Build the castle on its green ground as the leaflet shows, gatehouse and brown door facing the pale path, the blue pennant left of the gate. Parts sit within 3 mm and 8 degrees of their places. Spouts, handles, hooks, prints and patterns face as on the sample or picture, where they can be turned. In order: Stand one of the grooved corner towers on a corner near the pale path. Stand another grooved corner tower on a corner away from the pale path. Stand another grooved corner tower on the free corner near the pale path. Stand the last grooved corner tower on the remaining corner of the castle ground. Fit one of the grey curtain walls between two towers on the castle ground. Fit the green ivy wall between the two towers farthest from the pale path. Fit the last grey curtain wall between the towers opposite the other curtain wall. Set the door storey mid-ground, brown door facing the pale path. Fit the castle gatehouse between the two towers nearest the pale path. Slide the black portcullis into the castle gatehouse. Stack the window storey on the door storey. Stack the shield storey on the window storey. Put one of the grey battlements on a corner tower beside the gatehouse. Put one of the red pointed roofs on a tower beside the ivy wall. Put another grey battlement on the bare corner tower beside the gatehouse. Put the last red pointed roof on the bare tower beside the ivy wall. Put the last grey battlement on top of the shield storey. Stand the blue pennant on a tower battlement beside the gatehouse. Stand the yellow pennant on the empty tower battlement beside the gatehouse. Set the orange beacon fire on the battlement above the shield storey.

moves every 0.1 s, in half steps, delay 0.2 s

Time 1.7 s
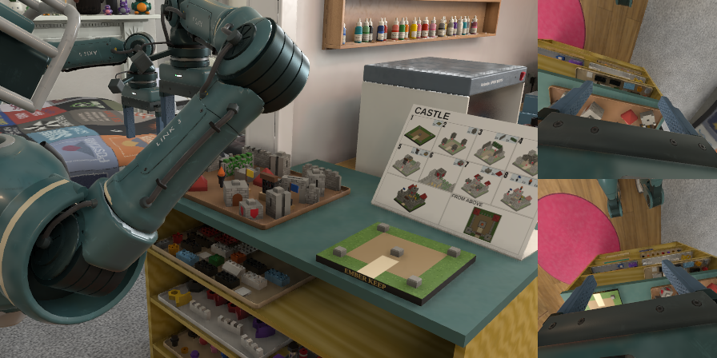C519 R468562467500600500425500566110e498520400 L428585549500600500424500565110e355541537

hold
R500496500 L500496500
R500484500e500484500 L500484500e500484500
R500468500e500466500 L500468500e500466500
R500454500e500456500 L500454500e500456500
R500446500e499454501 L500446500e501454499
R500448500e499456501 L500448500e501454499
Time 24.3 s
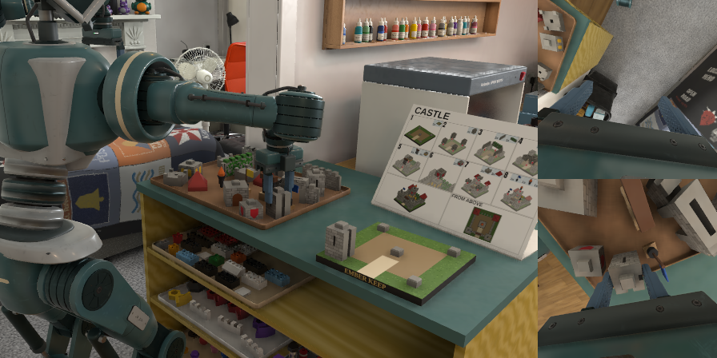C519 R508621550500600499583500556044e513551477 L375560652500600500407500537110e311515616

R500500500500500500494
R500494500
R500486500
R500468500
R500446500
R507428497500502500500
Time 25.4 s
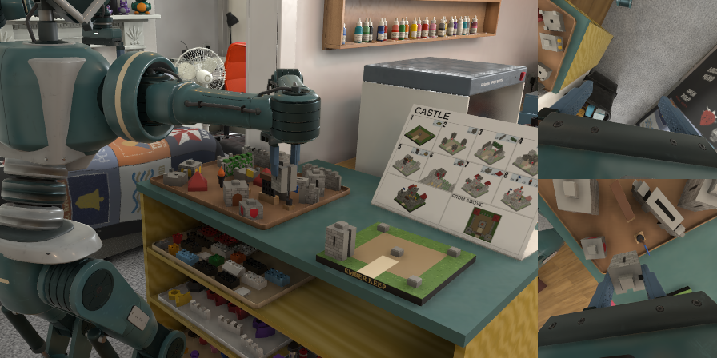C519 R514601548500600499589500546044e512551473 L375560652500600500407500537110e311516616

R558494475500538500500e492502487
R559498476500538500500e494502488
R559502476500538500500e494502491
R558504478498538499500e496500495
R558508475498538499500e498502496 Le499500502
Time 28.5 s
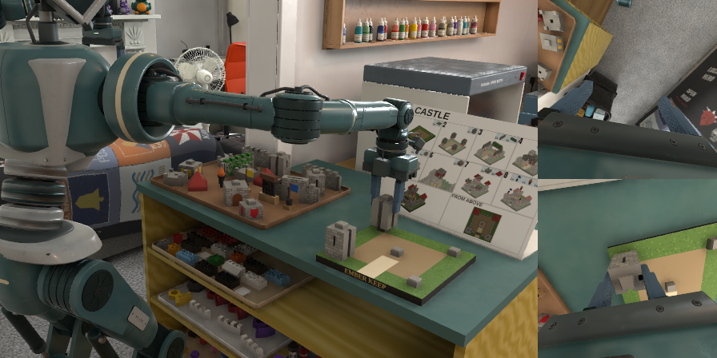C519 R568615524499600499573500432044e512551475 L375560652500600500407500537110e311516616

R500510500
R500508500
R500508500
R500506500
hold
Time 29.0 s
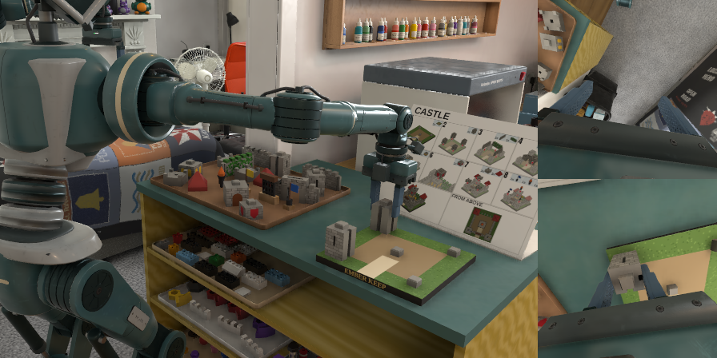C519 R568618524499600499573500432044e513551476 L375560652500600500407500537110e311516616

hold
R500502500500500500510
R500502500500500500509
hold
hold
R500494500
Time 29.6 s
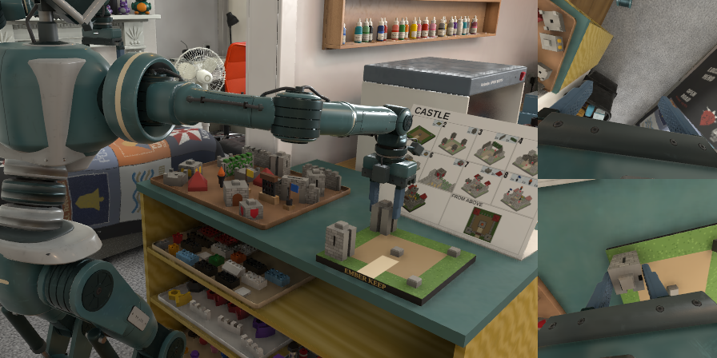C519 R568618524500600499573500432053e513551476 L375560652500600500407500537110e311516616

R500484500
R499470502
R495456506
R487452525500506500500
R473460552500516500500
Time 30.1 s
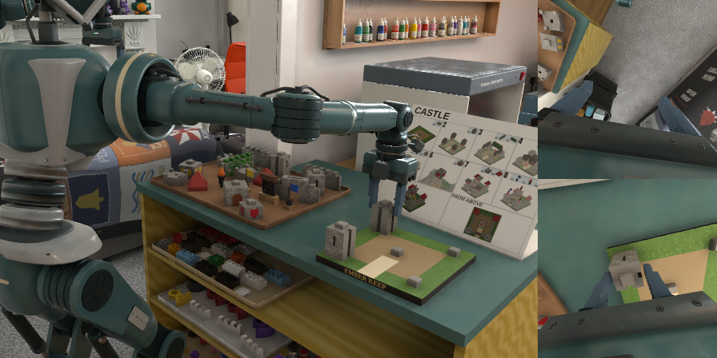C519 R568614524500600499573500432053e512551475 L375560652500600500407500537110e311516616

R461474575500526500500
R454486588500530500500
R449494594500532500500
R448498596500534500500
R447496597502534501500
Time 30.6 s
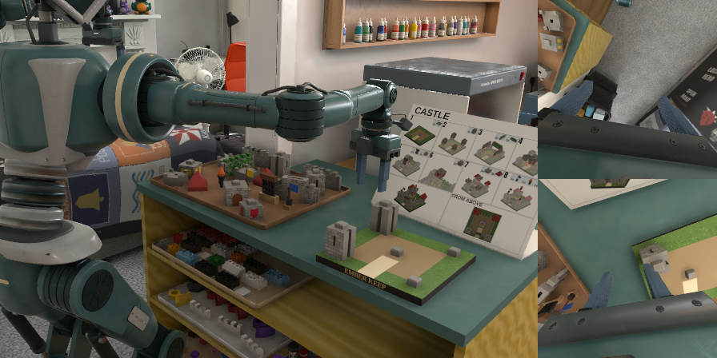C519 R559606541500600499559499419053e515551482 L375560652500600500407500537110e311516616

R448496596502534501500e516492561 Le500498500
R448496596500534500500
R450492597500534500500
R451500593500532500500
R455502586502530501500
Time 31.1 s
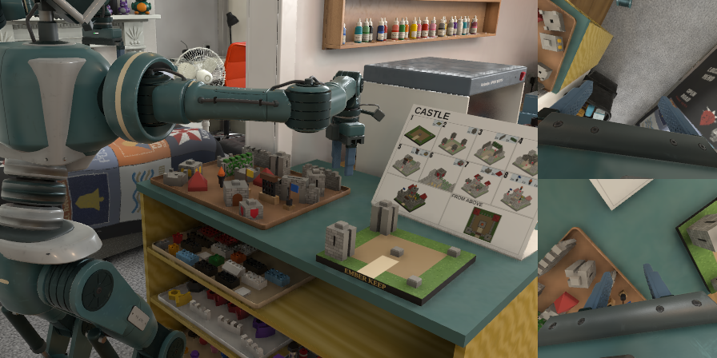C519 R545605567501600499531499405053e520550500 L375560652500600500407500537110e311516616

R462510574502526501500
R470520555500518500500
R483526534500512500500
R490524517
R496516505
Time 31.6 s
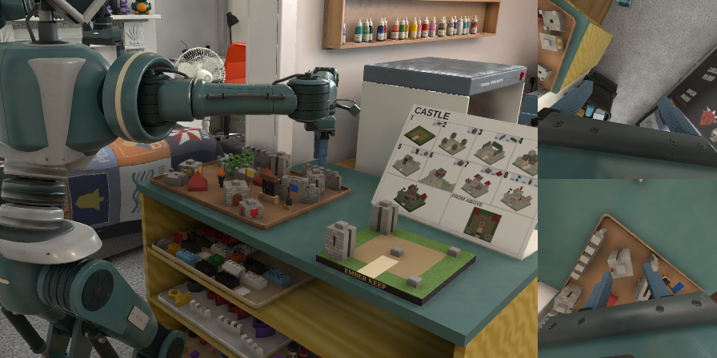C519 R535608586500600499509499400053e520550514 L375560652500600500407500537110e311516616

hold
hold
hold
R500506500
R499516502
R500530500
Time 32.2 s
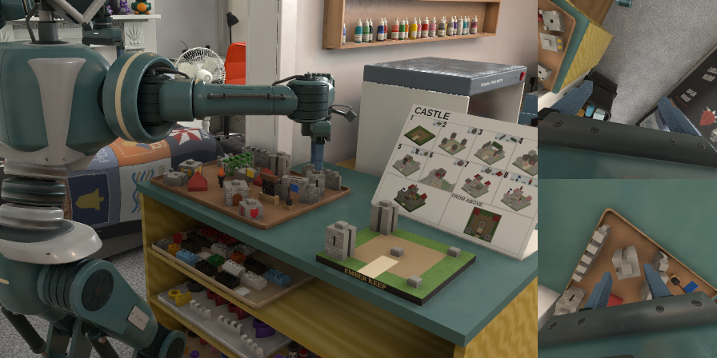C519 R534611588500600499507499400053e520551515 L375560652500600500407500537110e311516616

R500538500
R500536500
R500530500
R500520500
R500514500
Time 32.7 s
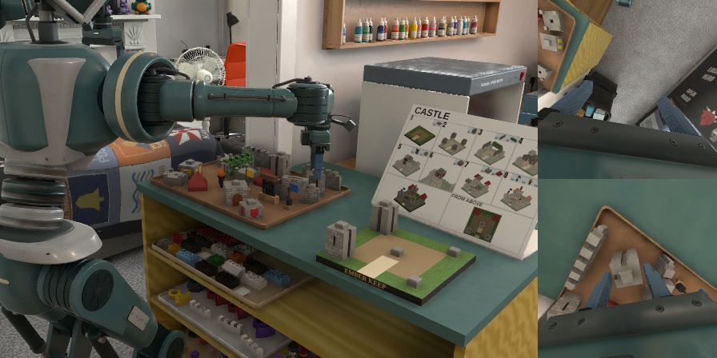C519 R535619588500600499507499400053e520553516 L375560652500600500407500537110e311516616

R500508500
hold
R500500500
R500498500500500500484
hold
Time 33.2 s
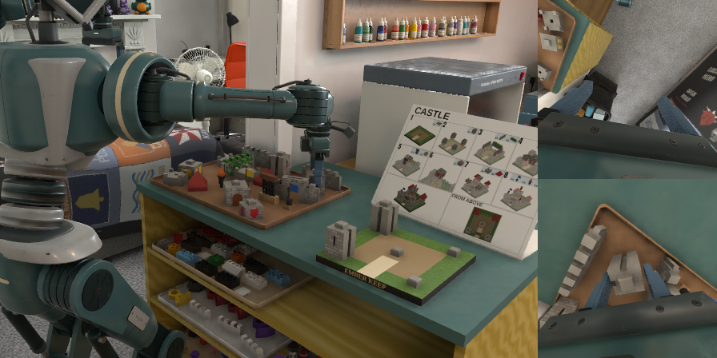C519 R534621588500600499507499400053e520554516 L375560652500600500407500537110e311516616

hold
R500500500
R500498500
R500490500500500500493
R500478500
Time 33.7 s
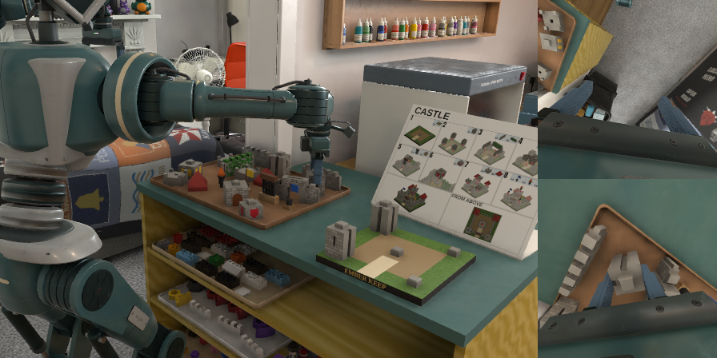C519 R534621588500600499507499400044e520554516 L375560652500600500407500537110e311516616

R500458500
R501440498
R504428484500498500500
R510428465500496500500
R518442437500490500500
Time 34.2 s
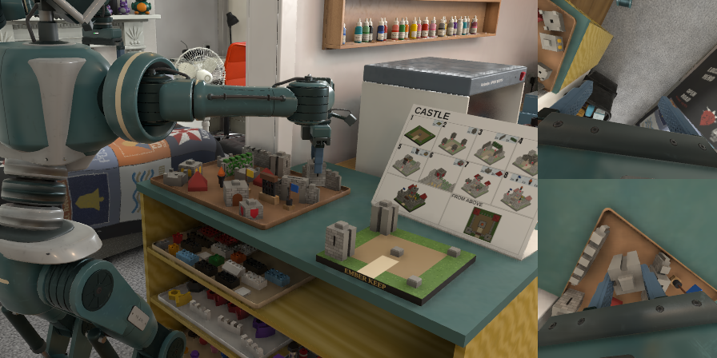C519 R535609587500600499508499400044e520551513 L375560652500600500407500537110e311516616

R525454414500486500500
R528472402500484500500
R530484401500482500500
R530492396498482499500
R532496395498482499500
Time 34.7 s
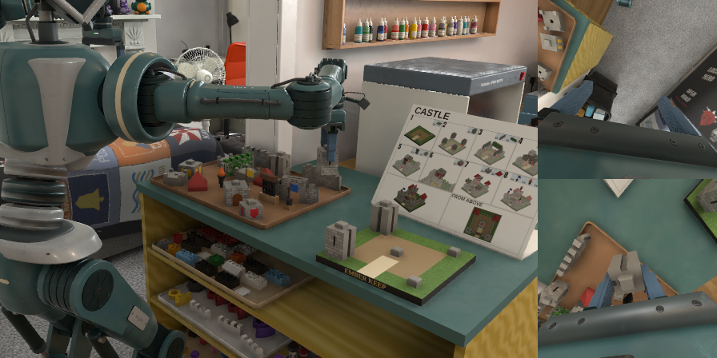C519 R541598565500600500520500402044e519550494 L375560652500600500407500537110e311516616

R530500396499482502500
R530500396499482502500
R530500396500482500500e467512432 Le502500501
R532498397500482500500
R531498399500482500500
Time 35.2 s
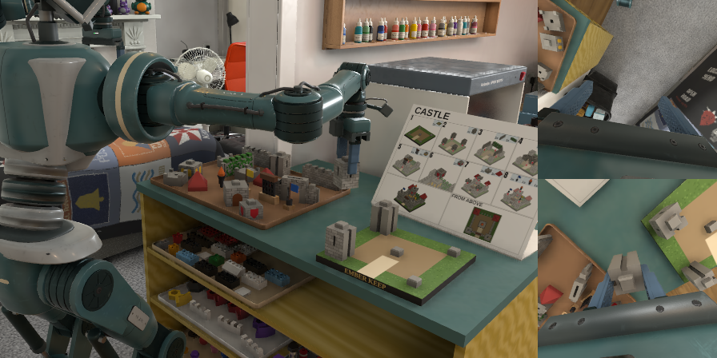C519 R549598537500600500537500407044e511551473 L375560652500600500407500537110e311516616

R530500396498482499500
R530500396498482499500
R530498396498482499500
R532498397500482500500e472508467
R532498397500482500500e474512471
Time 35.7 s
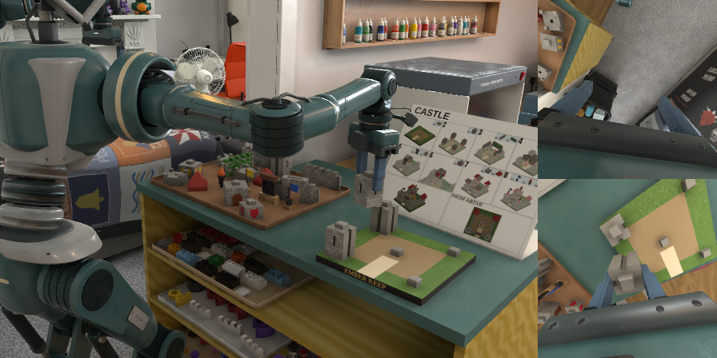C519 R557598509500600500551500414044e502553459 L375560652500600500407500537110e311516616

R529502398500482500500
R529504395498482499500
R532506397498482499500
R531514399498482499500
R527526411498482499500e498504496
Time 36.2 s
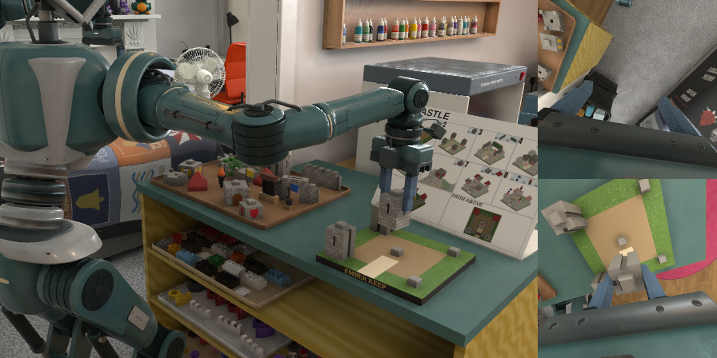C519 R565598481499600500565500424044e497554453 L375560652500600500407500537110e310516616

R523538423498486499500e500512500
R517544446500490500500
R511544468
R505534486498498499500
R502522497
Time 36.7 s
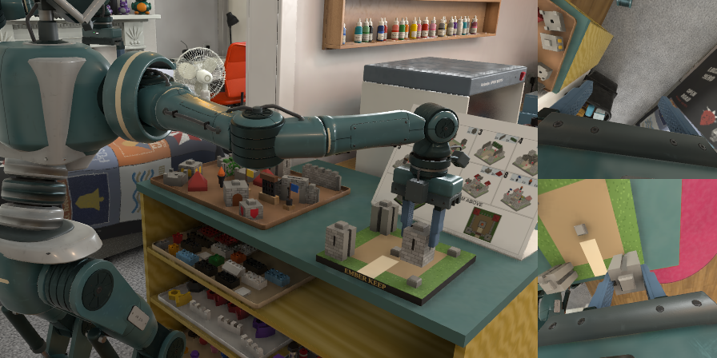C519 R570608464499600500573501431044e496555453 L375560652500600500407500537110e311516616

hold
hold
hold
R499500502
R496504502
R496508502
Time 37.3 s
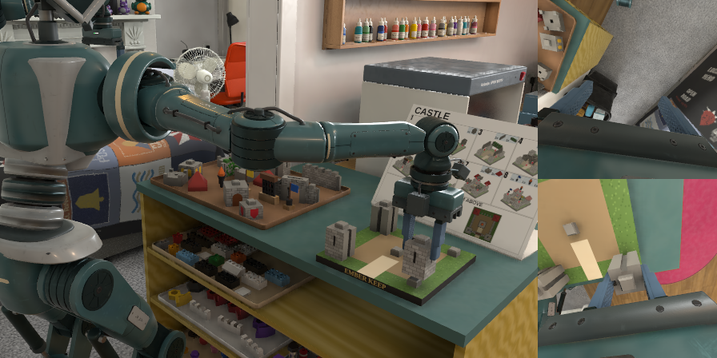C519 R570611463500600499573500432044e496556453 L375560652500600500407500537110e310516616

R495508504502500501500
R495508504
R498508503
R499510502
R500510500
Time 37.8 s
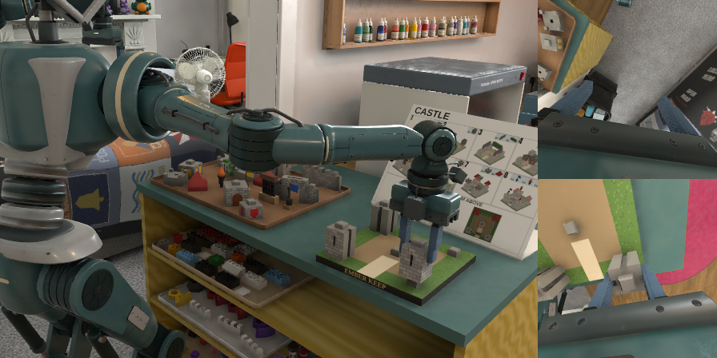C519 R569614464499600500573501431044e495557452 L375560652500600500407500537110e310516616

R500510500
R500510500
R502510501
R500510500
R500510500
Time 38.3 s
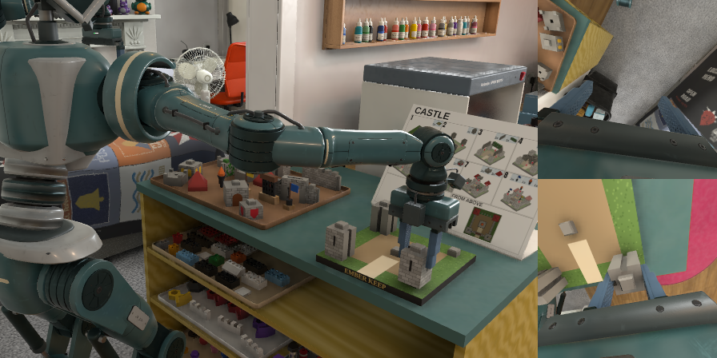C519 R569617464499600500573501431044e496557453 L375560652500600500407500537110e310516616

R500508500
R500506500
hold
hold
R500502500500500500510
R500502500500500500509
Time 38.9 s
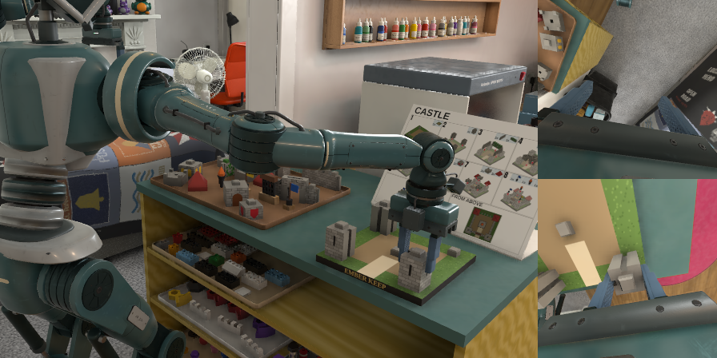C519 R569618464499600500573501432044e496557453 L375560652500600500407500537110e310516616

hold
hold
R500494500
R500484500
R498468503
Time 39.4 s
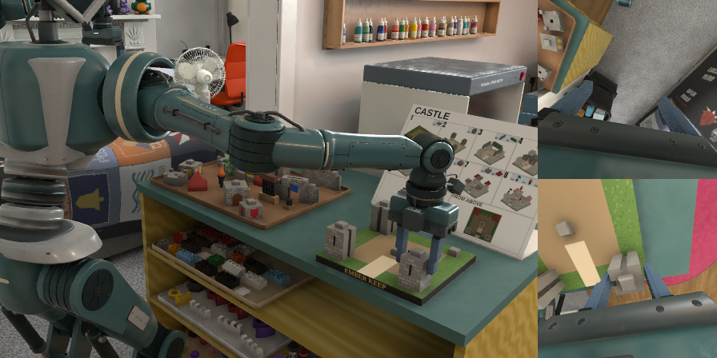C519 R569618464499600500573501432053e496557453 L375560652500600500407500537110e310516616

R496454509e500494497
R488452531500500500503e492498494
R478462561504498498500
R471476585505496496500
R465490600505496496500
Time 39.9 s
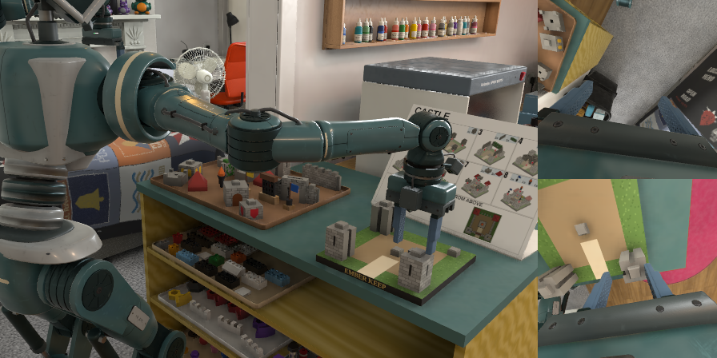C519 R567608471500600501573501432056e494556451 L375559652500600500407500537110e311515617

R462496608506498495500e498510499
R461498610506496495500e503508502
R462498608508496496500e510508510
R462498608508496496500e517506517
R462498608508496496500
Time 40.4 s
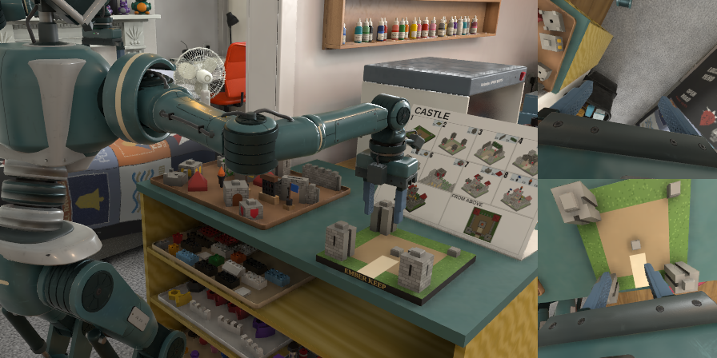C519 R556606502505600507576500435056e494557451 L375559652500600500407500537110e311516616

R462500608505496496500
R461498610508496496500
R462496608508496496500
R460498607508496496500e536498543
R462498608506496495500
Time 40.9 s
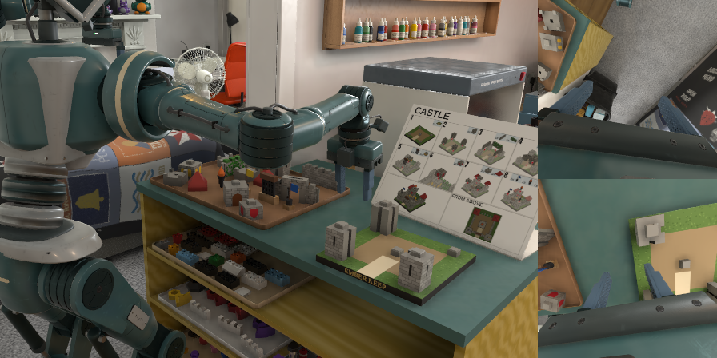C519 R546606531510599513578500437056e501556458 L375560652500600500407500537110e310515617

R463496606506496495500
R461498610507496497500
R461498610508496496500
R462498608506496495500
R460496607506496495500
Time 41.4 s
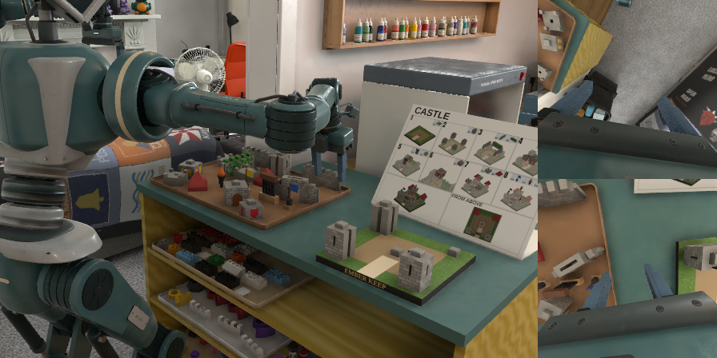C519 R537605557513598518580500440056e512552474 L375560652500600500407500537110e310516617

R462496608508496496500
R463496606508496496500
R462498608508496496500
R461498610506496495500
R460498607506496495500e506486598
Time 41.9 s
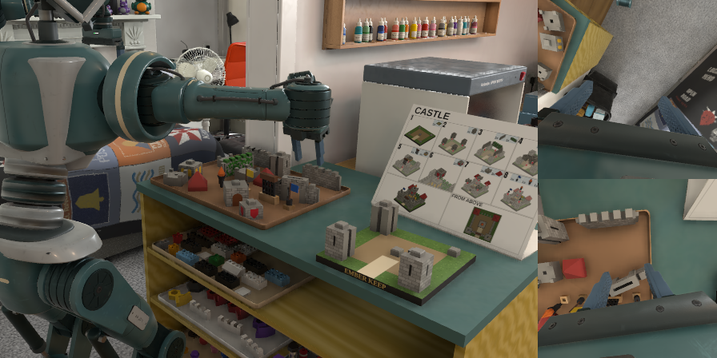C519 R527605585517596524582500443056e519549497 L375560652500600500407500537110e310516616

R460496607508496496500e498480602
R462496608508496496500e492486600
R464498605506496495500
R463502599505496496500
R469510584507498497500
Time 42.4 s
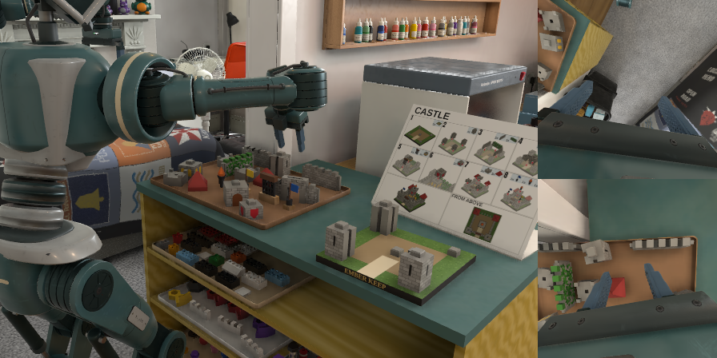C519 R517604614520593530584499446056e518545524 L375559652500600500407500537110e311516616

R476520564
R485526541504498498500
R493524520
R498516506
hold
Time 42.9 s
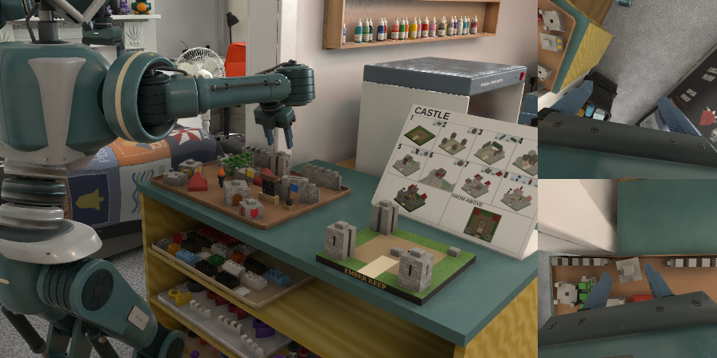C519 R511609629521592533585500447056e514548538 L375560652500600500407500537110e311516616

hold
hold
R504506498500502500500
R507516497
R506530499
R503536500
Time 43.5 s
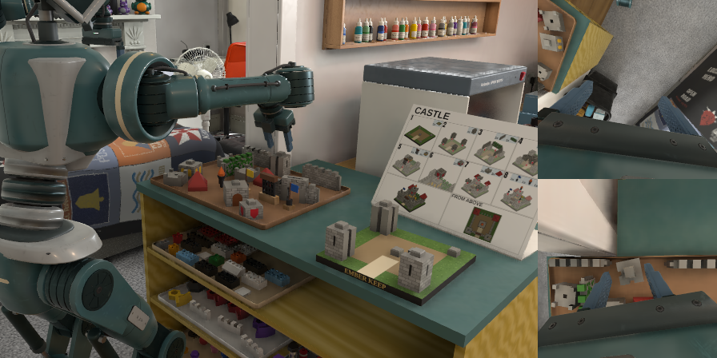C519 R512611629522592533584499446056e514549538 L375560652500600500407500537110e311516616

R500536500
R500530500
R500522500
R500516500
hold
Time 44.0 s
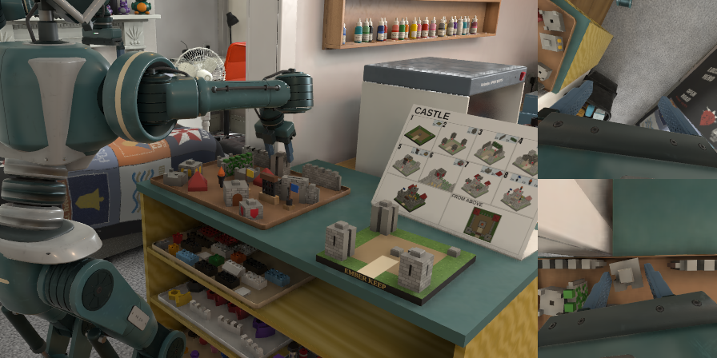C519 R512619629522592533584500446056e514552539 L375560652500600500407500537110e311516616

hold
R500500500501502498481
hold
R500500500500500500500
hold
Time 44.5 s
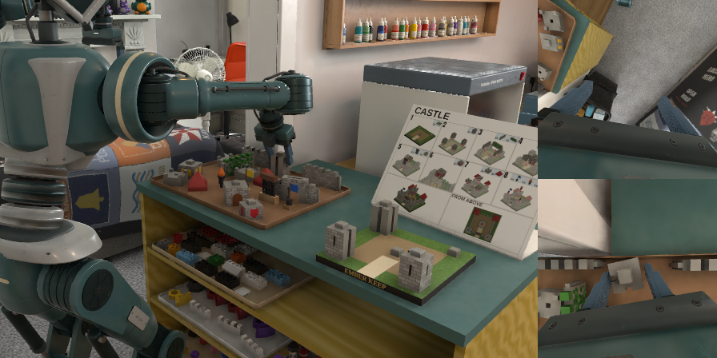C519 R512621629523591534584499446046e514553539 L375560652500600500407500537110e311516616

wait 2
R500498500
R500490500
R501476498e501484498 Le498500499
R504454495
R507438487
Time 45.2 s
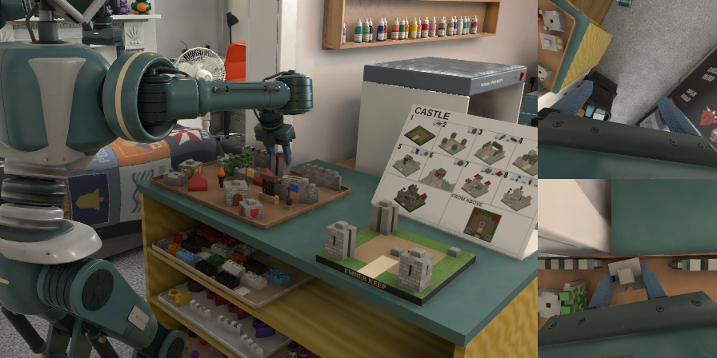C519 R512618629522592533584499446044e514551539 L375560652500600500407500537110e310516616

R522432466
R539438442500502500500
R550452423500504500500
R556468415
R561480408498504499500
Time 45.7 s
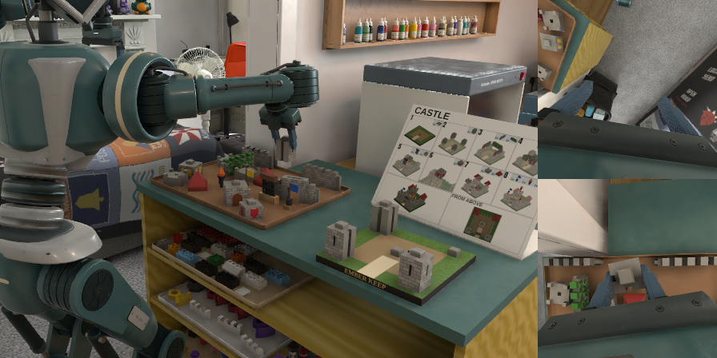C519 R518604620522592534584500445044e518546526 L375560652500600500407500537110e311516616

R561488408500504500500
R561490408500504500500
R561492408500504500500
R563494405498504499500
R562494407500504500500
